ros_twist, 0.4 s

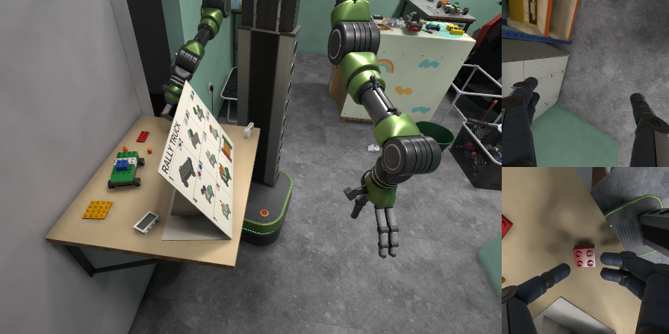R 289 -237 34, 5 -1 -100, -94 34 -5, 37, tips 0 -28 129, 12 27 130, -12 27 131. L 617 500 106, 31 16 -94, -83 -43 -34, 126, tips 0 75 145, 12 -74 147, -12 -74 147. Base. Camera 1073 328 662, -69 -22 -69, -34 94 4

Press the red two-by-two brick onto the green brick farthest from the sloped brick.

right_twist: {linear: {x: 0.002, y: -0.001, z: -0.039}, angular: {x: 0.00, y: 0.00, z: 0.00}}
right_gripper: {position: 0.037}
right_thumb: {thumb_x: 0.000, thumb_y: 0.000, thumb_z: 0.000}
right_index: {index_x: 0.000, index_y: 0.000, index_z: 0.000}
right_middle: {middle_x: 0.000, middle_y: 0.000, middle_z: 0.000}
left_twist: {linear: {x: 0.000, y: 0.000, z: 0.000}, angular: {x: 0.00, y: 0.00, z: 0.00}}
left_gripper: {position: 0.126}
left_thumb: {thumb_x: 0.000, thumb_y: 0.000, thumb_z: 0.000}
left_index: {index_x: 0.000, index_y: 0.000, index_z: 0.000}
left_middle: {middle_x: 0.000, middle_y: 0.000, middle_z: 0.000}
cmd_vel: {linear: {x: 0.000, y: 0.000}, angular: {z: 0.000}}
